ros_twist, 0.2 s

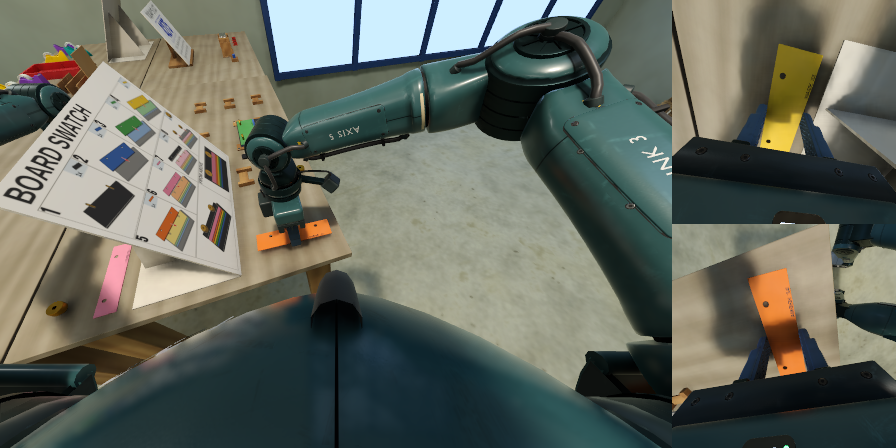R 393 93 28, 0 0 -100, -96 -29 0, 41. L 521 525 27, -1 0 -100, 31 -95 0, 47. Base. Head 0 52. Camera 105 1 416, 62 0 -78, 0 -100 0

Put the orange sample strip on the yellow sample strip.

right_twist: {linear: {x: 0.013, y: -0.101, z: 0.157}, angular: {x: 0.00, y: 0.01, z: -0.04}}
right_gripper: {position: 0.033}
left_twist: {linear: {x: -0.088, y: -0.021, z: 0.151}, angular: {x: -0.01, y: -0.01, z: -0.09}}
left_gripper: {position: 0.039}
cmd_vel: {linear: {x: 0.000, y: 0.000}, angular: {z: 0.00}}
head: {pan: 0.00, tilt: 0.00}
